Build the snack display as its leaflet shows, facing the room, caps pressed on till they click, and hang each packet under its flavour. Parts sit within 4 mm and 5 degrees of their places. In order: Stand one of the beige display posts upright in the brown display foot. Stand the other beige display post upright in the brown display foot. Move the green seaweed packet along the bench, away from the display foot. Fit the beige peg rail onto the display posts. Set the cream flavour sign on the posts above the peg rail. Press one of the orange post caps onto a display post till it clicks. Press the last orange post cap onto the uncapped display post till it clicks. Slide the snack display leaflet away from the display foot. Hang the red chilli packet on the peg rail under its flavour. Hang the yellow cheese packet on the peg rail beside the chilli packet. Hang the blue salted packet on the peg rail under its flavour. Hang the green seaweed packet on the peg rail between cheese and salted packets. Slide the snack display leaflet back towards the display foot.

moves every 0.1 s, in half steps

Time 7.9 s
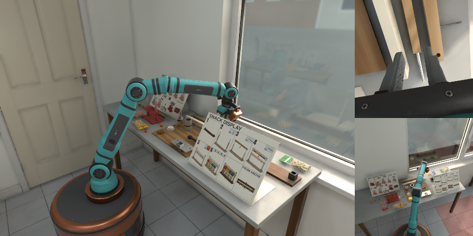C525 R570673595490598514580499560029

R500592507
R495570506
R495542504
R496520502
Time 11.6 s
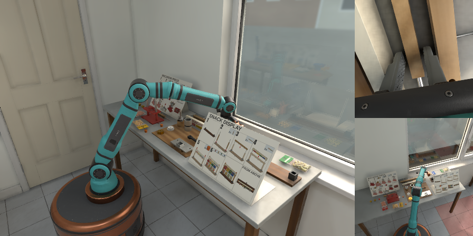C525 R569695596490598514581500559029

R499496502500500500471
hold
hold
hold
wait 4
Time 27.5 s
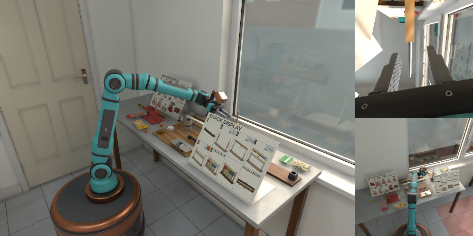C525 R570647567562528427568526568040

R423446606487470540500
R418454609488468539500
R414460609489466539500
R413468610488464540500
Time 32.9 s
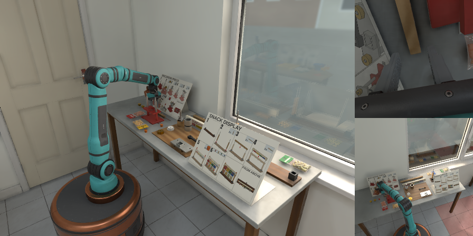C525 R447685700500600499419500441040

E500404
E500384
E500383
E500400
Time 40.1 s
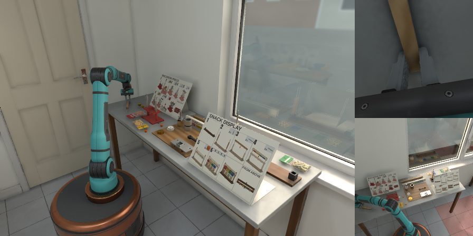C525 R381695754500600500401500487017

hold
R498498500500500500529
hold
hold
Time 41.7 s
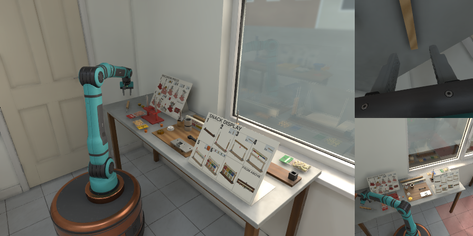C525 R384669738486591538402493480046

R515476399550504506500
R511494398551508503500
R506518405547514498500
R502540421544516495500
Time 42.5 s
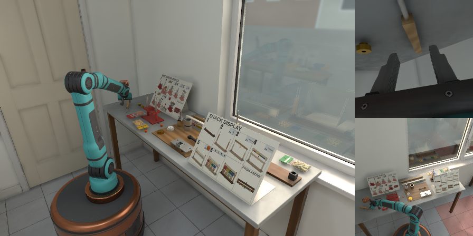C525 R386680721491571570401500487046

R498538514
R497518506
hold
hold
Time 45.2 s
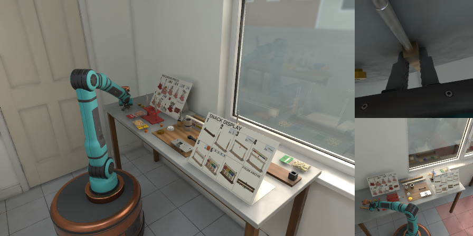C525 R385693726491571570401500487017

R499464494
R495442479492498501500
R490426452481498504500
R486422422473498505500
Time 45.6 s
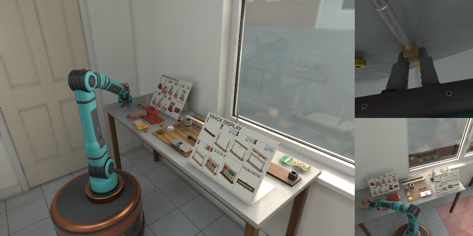C525 R384685722489574566401498486017

R486426397469500504500
R488430385477500503500
R488432381490500501500
R488436381508500499500
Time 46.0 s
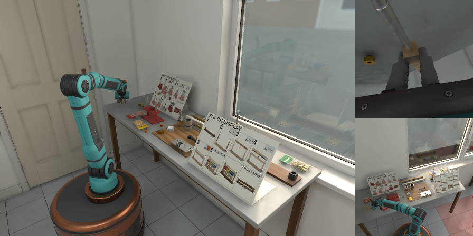C525 R382674705488581558401495487017

R487438385523502495500
R488446395529502494500
R489458414525502495500
R492472438516500498500
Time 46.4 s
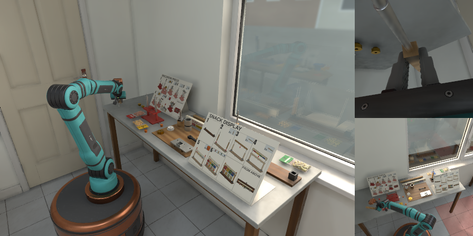C525 R380666689491572568401499487017

R494484465508500499500
hold
hold
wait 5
R498500500
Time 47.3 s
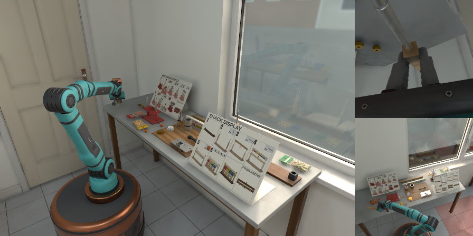C525 R380665686491571570401500487017

hold
hold
R498498500 B501498500
B503493500
B505485500
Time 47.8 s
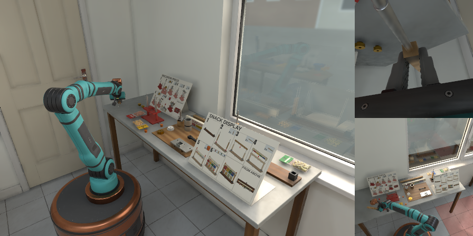C525 R381665685491571570401500487017

B508477500
B511469500
B514462500
B516455500
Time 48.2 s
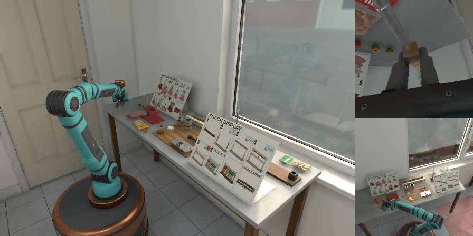C525 R390665673491571570401500487017

B518450500
B520444500
B522440500
B523436500
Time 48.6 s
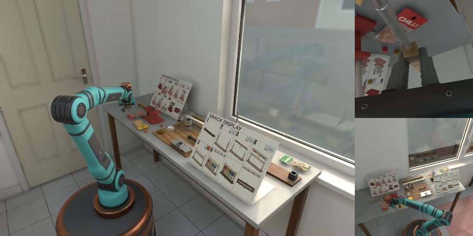C525 R406665653491571570401500487017

B524434500
B525432500
B525431500
B524431500
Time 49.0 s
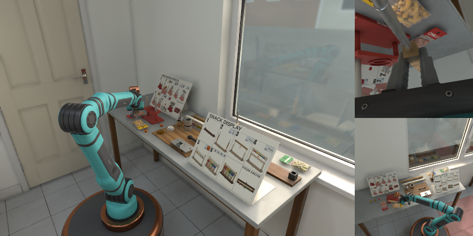C525 R425665629491571570401500487017

B524433500
B523436500
B522439500
B521443500
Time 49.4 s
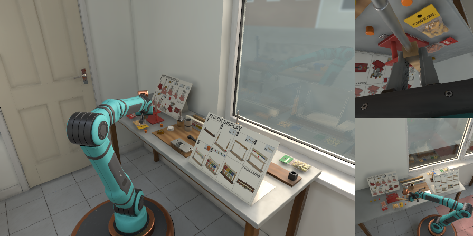C525 R443665607491571570401500487017

B519448500
B517453500
B514460500
B512467500
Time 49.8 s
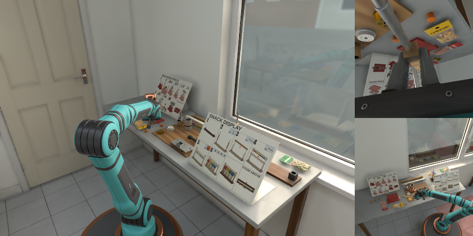C525 R455665591491571570401500487017

B509475500
B507482500
B503490500
hold
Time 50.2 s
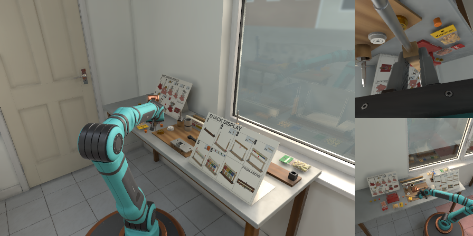C525 R460665585491571570401500487017

hold
hold
hold
hold
R520486488497498490500
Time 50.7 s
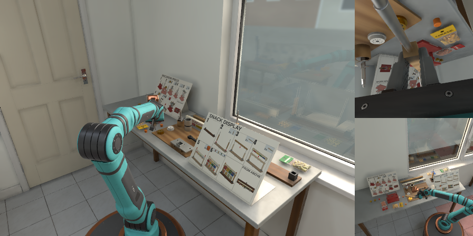C525 R460665586491571570401500487017

R543472477495496477500
R574448461495496465500
R596430451494496459500
R610418444493498454500
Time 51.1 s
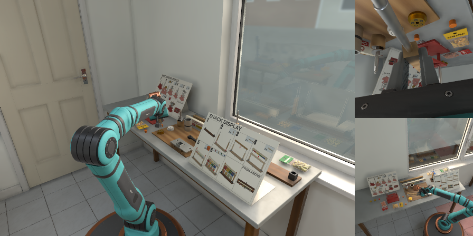C525 R471658580501574568403517484017

R617412440489498454500
R620412439487500455500
R623412437486500455500
R623414434484502456500
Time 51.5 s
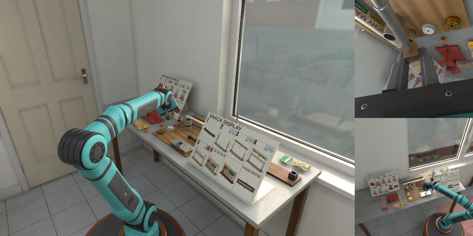C525 R490644571519575563409538481017

R624416433482502458500
R626418431480504459500
R627422431477504458500
R628426427475506461500
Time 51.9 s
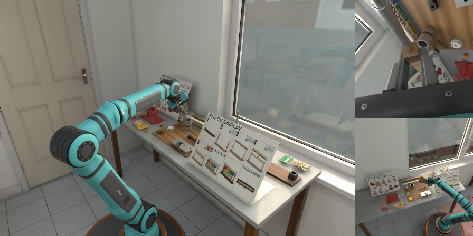C525 R509632560536576555420555477017

R628426427471506461500
R630430424467508463500
R631432424465510465500
R632436421463510467500
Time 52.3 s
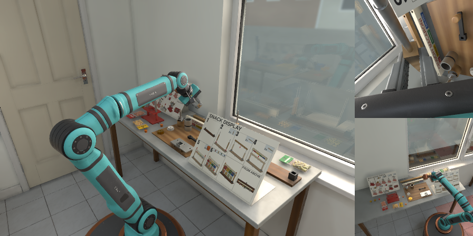C525 R530621548552575540430565469017

R632438419460510470500
R631442418457512473500
R632446415456512477500
R631450414455514481500
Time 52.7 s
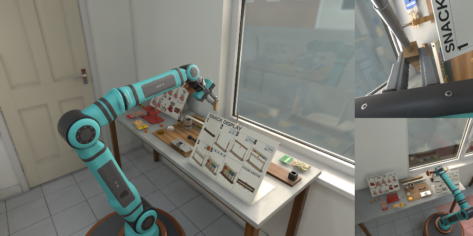C525 R550613536564574520437565458017

R631454413455514485500
R630458410452514489500
R631462411452514491500
R632468410452516496500
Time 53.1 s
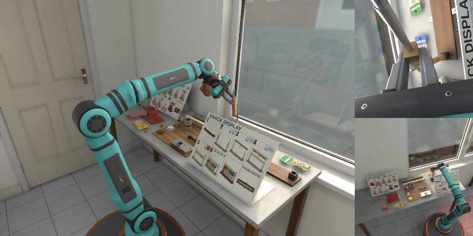C525 R571607522568573497437557447017

R630472410453516500500
R630480411451516505500
R629486411452514509500
R629496411454514513500
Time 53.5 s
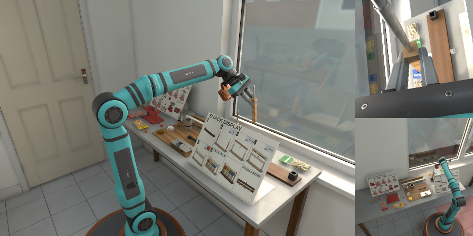C525 R592604508565571474431540439017

R628504410457514515500
R626514411457514518500
R624526412460514521500
R621540417466512521500
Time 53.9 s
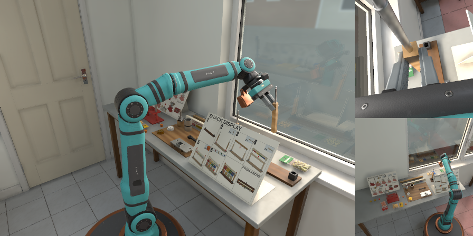C525 R612606495555569454424519438017

R616556423472510521500
R609574429481506518500
R598592437488502516500
R582610447495500514500
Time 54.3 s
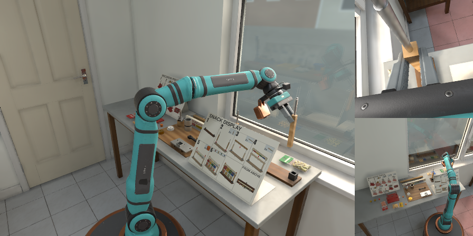C525 R629619484546569445421504439017

R565624459497500510500
R545626471
R529620482499500504500
R515596491
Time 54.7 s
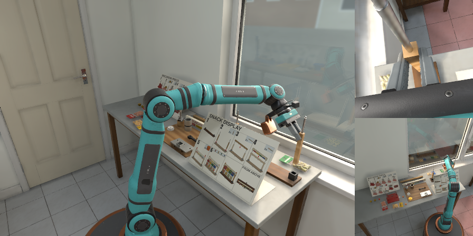C525 R637638479543570444421500439017

R506568495
R501538498
hold
hold
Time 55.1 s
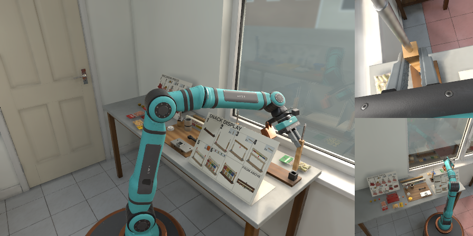C525 R637645479543571444421500439017

R497500500
hold
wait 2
R498502499
R497506498
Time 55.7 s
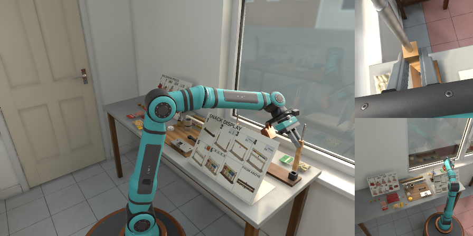C525 R637646479543571444421500439017

R497510498
R495512496
R495512496
R497512498
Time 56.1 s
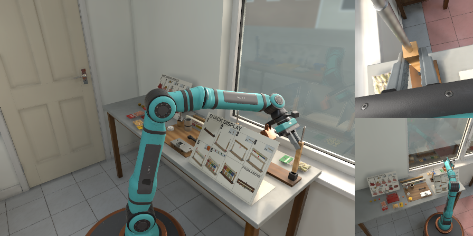C525 R637648478543571444421500439017

R497512498
R498512499
R497514500
R497514500
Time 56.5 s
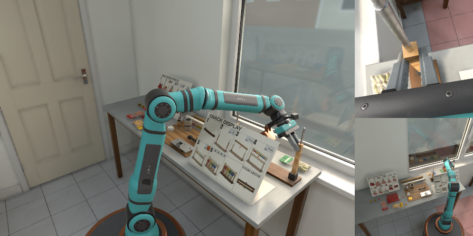C525 R637650478543571444421500439017

R498516499
R498514499
R498512499
R498512499
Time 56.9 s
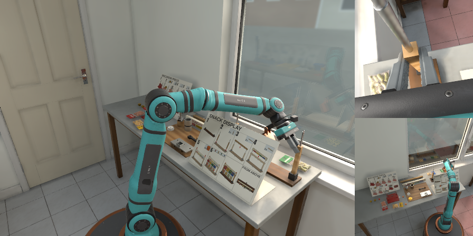C525 R637653478543571444421500439017

R498512499
R498512499
R497512500
R497514500
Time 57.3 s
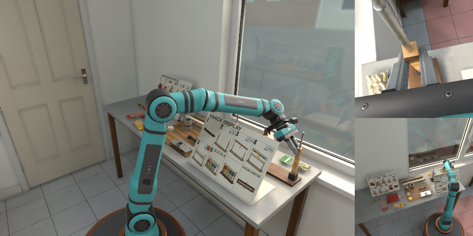C525 R637655478543571444421500439017

R497514500
R498514499
R498510499
hold
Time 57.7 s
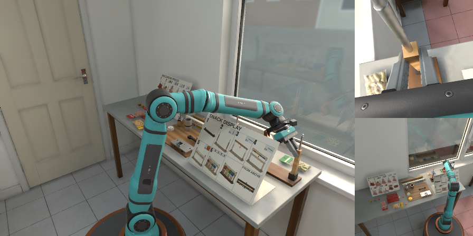C525 R637658478543571444421500439017

hold
hold
R500498500500500500540
R500498500500500500540
